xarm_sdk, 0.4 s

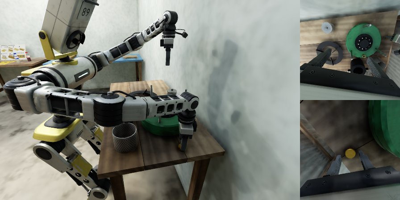R 587 -100 842, 0 0 -100, 0 100 0, 54. L 501 221 1136, 0 0 -100, 0 -100 0, 110. Base. Camera 504 -573 1290, -12 88 -45, 99 13 -1
right.set_servo_cartesian([587.2, -100.4, 841.8, -179.9, -0.1, -179.9])
right.set_gripper_position(414)
left.set_servo_cartesian([500.9, 220.7, 1136.4, -179.9, -0.1, 0.0])
left.set_gripper_position(850)
base.move(0.0, 0.0, 0.0)

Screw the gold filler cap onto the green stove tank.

right.set_servo_cartesian([587.4, -99.6, 828.8, -180.0, 0.0, -180.0])
base.move(0.0, 0.1, 0.0)
